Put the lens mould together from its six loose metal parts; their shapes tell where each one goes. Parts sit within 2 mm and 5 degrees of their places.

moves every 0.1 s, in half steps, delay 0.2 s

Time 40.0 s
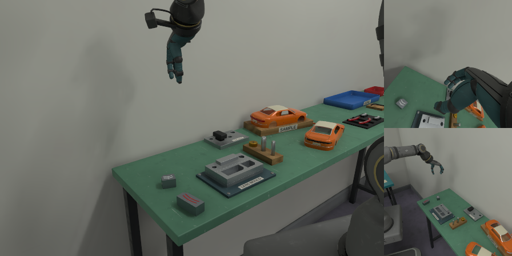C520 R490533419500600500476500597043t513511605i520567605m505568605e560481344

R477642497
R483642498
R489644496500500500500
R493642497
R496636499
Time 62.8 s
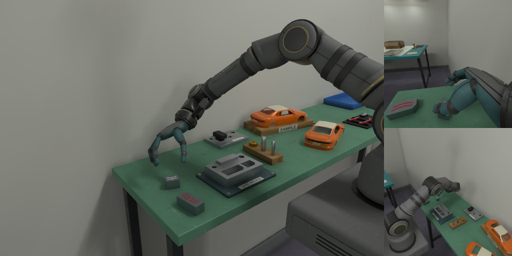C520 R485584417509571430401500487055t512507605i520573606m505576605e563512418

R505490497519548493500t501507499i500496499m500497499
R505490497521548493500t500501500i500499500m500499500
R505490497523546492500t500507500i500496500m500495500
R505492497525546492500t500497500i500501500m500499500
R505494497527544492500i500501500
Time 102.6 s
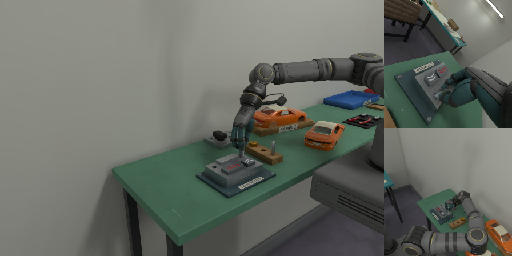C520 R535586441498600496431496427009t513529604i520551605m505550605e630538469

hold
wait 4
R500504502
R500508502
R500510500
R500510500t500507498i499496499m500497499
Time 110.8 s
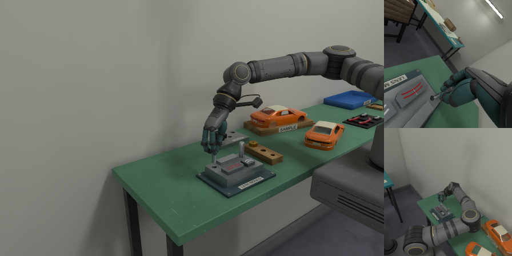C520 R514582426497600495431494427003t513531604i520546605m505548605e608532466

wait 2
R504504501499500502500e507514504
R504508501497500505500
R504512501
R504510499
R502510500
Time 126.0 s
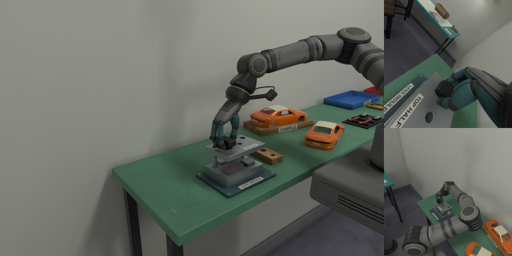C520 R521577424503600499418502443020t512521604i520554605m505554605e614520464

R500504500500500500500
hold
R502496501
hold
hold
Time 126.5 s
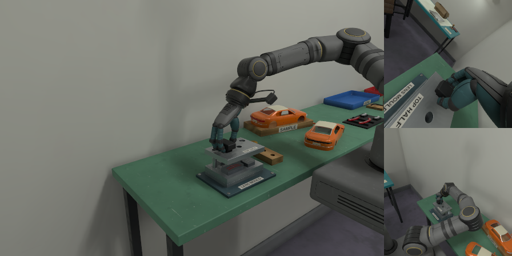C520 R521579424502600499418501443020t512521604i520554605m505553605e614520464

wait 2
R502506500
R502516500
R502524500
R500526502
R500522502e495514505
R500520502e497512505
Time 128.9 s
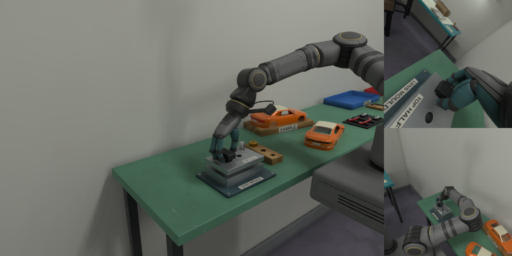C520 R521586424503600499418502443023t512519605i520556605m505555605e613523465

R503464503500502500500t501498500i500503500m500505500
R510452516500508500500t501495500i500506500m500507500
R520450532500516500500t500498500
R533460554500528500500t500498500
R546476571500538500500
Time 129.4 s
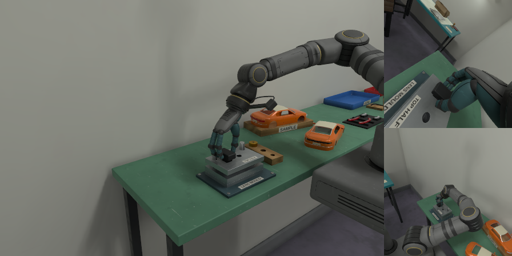C520 R522582424503600499417502444035t513515605i520562605m505563605e614521465

R552488582500546500500i500501500e585468486
R556496589502548500500
R556498589502550501500
R557500591502548501500
R556500589502548501500
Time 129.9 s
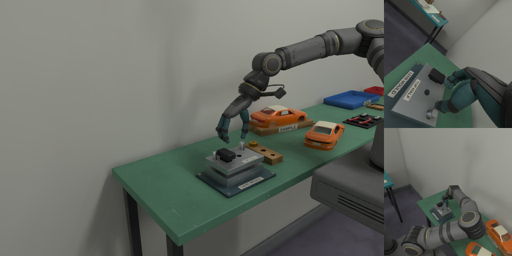C520 R530577437502600499406502466040t513513605i520565605m505566605e628515463

R556504589500548500500
R556508589500550500500e553470465
R556518589500550500500e543472465
R552534582502546501500e528474469
R546550571502538501500e509474475
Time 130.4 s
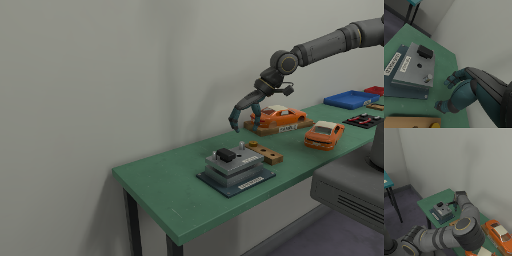C520 R541577455501600499400501498040t513513605i520565605m505566605e642508456

R530556548502526500500
R517554527500514500500
R507538511
hold
hold
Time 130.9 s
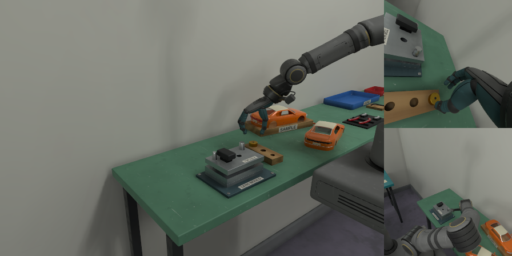C520 R549586467500600499403500523040t513513605i520566605m505566605e644504452

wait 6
R498500500
hold
hold
hold
R500510500t500503500i500497500m500497500
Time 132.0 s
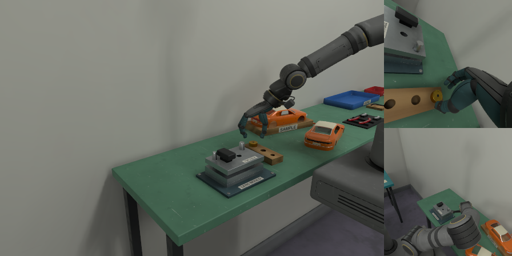C520 R549589467500600500403500523040t513513605i520566605m505566605e642504452

R500520500i500499500m500499500
R500532500t501508499i500497500m500497500
R500536500t500501500i500499500m500499500
R500532502t500505499i500496499m500497499
R500522502t500498500i500499500m500499500
hold
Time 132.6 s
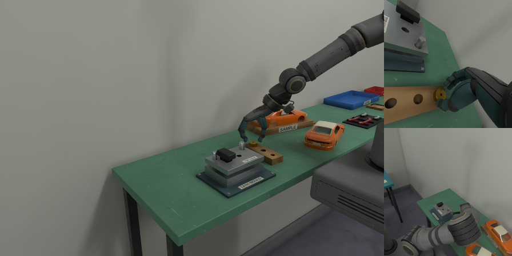C520 R549593467500600499403500523032t513518604i520563605m505563605e640503453

hold
R500502500
Rt500502500i500498500m500498500
Rt500504500i500495500m500496500
Rm500496500
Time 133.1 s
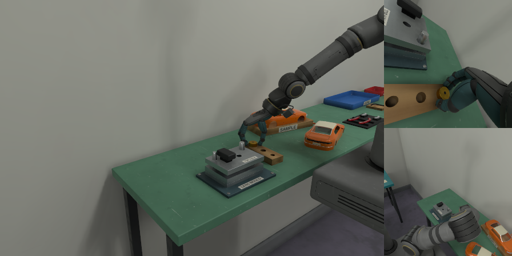C520 R549595468500600500403500523033t513517604i520562605m505562605e638503453

Rt500504500i500495500m500496500
Rt500504500i500495500m500496500
Rt500499500i500497500m500496500
Ri500499499m500496500
Rt500503500i500497500m501500500
Rt500510498i500495499m500499499
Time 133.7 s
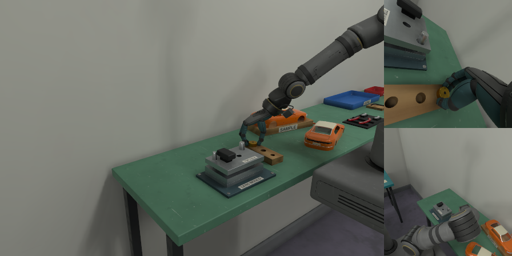C520 R549595467500600500403500523025t513520605i520558606m505556605e638503453

R500502500500500500500t501514497i499493499m500496498
R500500500t501514496i499493498m500494497
R500496500i499493498m500493498
R500490502t501513497
R500482502t501511498i499495499m499494499
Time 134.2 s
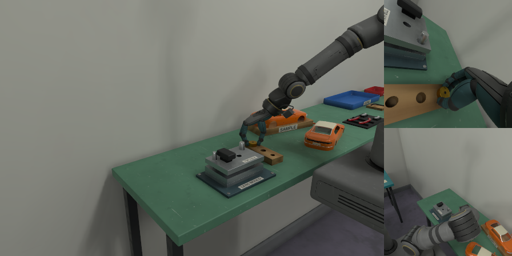C520 R549595467500600500403500523021t513522604i520556605m505555605e637503453

R500474502t501509498i499496499m500495498
R500468500
R500466500
R500474500t501511497i500495498
Rt501512497i500494498m499494498
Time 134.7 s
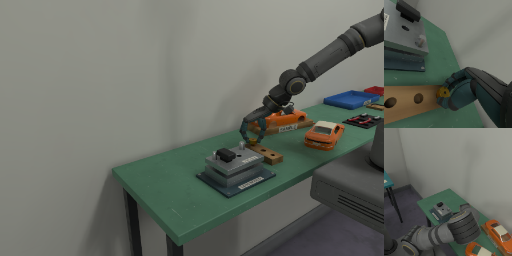C520 R549592468500600500403500523021t513521604i520556605m506555605e640503452

Rt501513497
Ri499494499
hold
hold
R500482500
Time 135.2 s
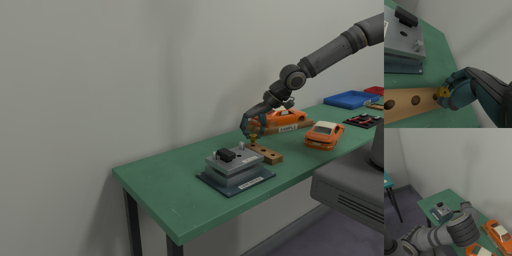C520 R549589467500600500403500523021t513522604i521556605m505555605e641503452

R497462497500502500500
R492436483500510500500e510474471
R484422467500520500500e494450450
R474426444501532498500e465422422
R464440426501540498500
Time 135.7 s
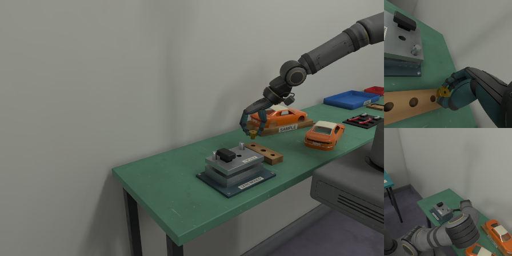C520 R548586467500600500403500524021t513522604i520556605m505555605e643502450

R459464415501546498500
R458482409500548500500
R458494409500548500500
R458500411500550500500
R459502413500550500500
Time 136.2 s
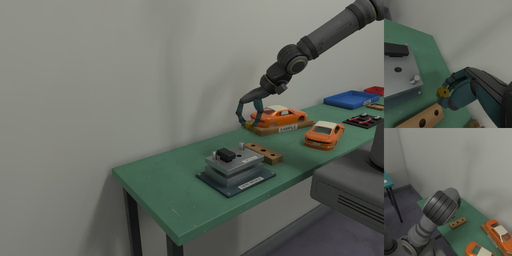C520 R542573454501600501412501548021t513522604i520556605m505555605e631485431

R457500414502550500500
R461508421502546500500
R467520430502538500500
R479538454500526500500
R490546476t500512497i499492498
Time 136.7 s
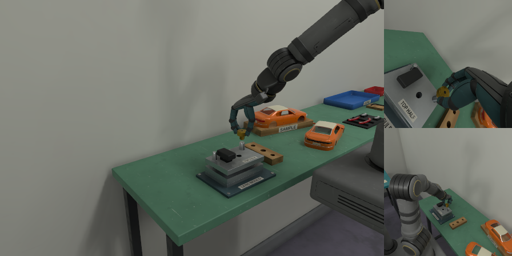C520 R533573436502600501433500574021t513522604i520556605m505555605e613480400

R499536494
hold
R500506502
hold
hold
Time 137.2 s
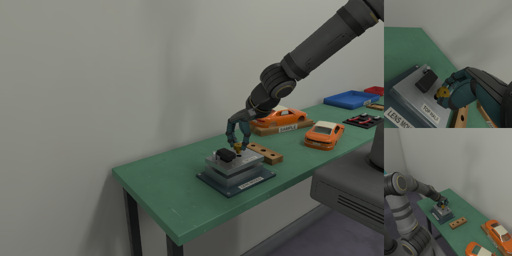C520 R531580430502600501442500582020t513522604i521555605m505555605e604485387

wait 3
R505502503499500502500
R507504504499500504500
R507508504
R505510503
R503512503
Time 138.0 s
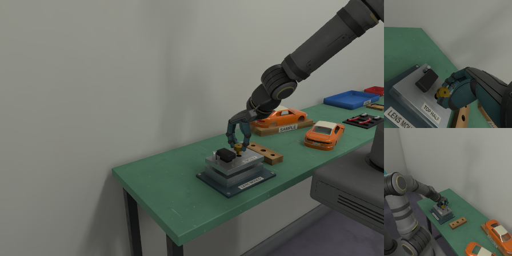C520 R531581430501600501442500581020t513522604i521555605m505555605e604485387

R500512502
R500512502
R500512502t502513497i498493498
R500510502
hold
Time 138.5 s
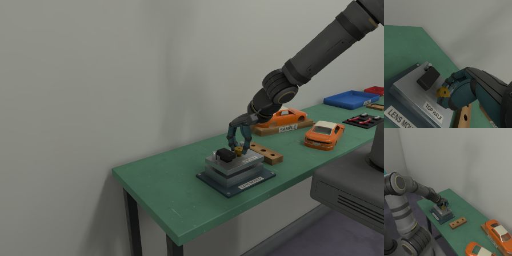C520 R531583430500600501442499581020t513522604i521555605m505555605e603486385

hold
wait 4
R500502502
R500504502
R499508502
R500508502
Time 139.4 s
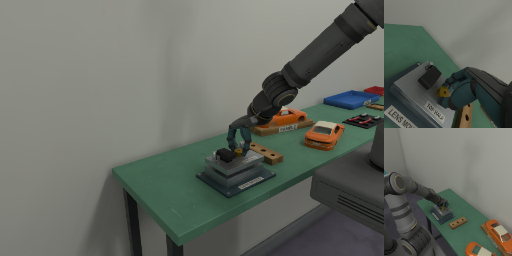C520 R531585430500600501442499581020t513522604i520556605m505555605e602486384

hold
R500502502
hold
hold
hold
hold
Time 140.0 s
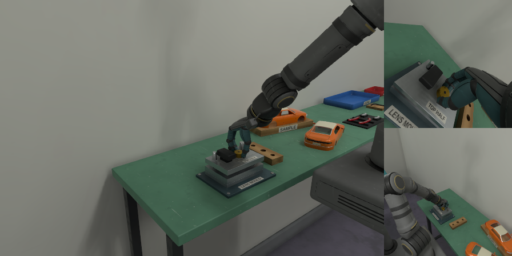C520 R531586430500600501442499581020t514522604i520556605m505555605e601487384

hold
R500500502t500506499i499496499m500497499
Rt500501500i500499500m500499500
R500498502t500499500i500501500m500501500
R500496502
R500486502i500501500m500501500
R500470502t500499500i500501500m500501500
R500448502t500493500i500507500m500508500
R500432502t500487500i500512500m500513500
R500422502t500484500i500516500m501517500e559470558
R500420502
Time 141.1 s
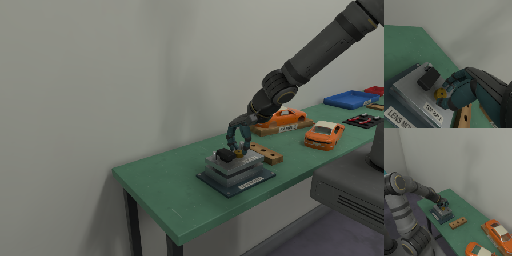C520 R531583430500600501442499581025t513520605i520558606m505557605e604485385

R502430501e550478562
R503444503t500498500e538488538
R502466501e522494515
R502482501e509498504
R500492502e502500500
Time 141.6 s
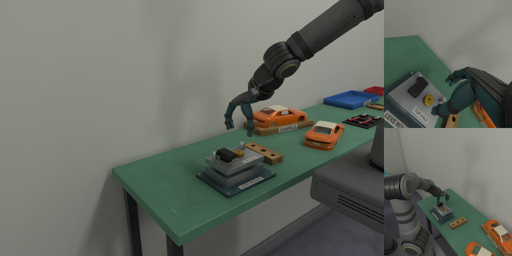C520 R531568430500600501442499581060t513503605i520575606m505575605e614480396

Re500500498
hold
hold
hold
hold
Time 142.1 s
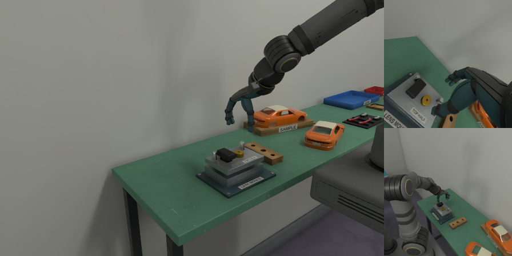C520 R531566430500600501442499581060t513503605i520575606m505575605e616480397

hold
hold
hold
hold
hold
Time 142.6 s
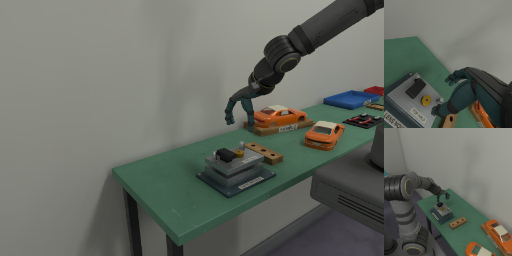C520 R531566430500600501442499581060t513503605i520575606m505575605e616480397

hold
hold
hold
hold
hold
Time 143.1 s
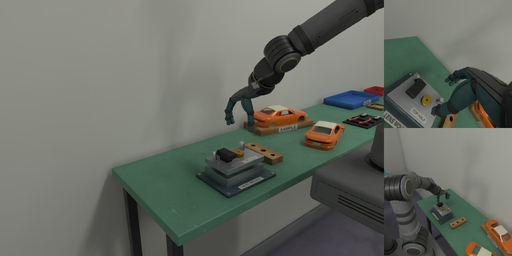C520 R531566430500600501442499581060t513503605i520575606m505575605e616480397

done
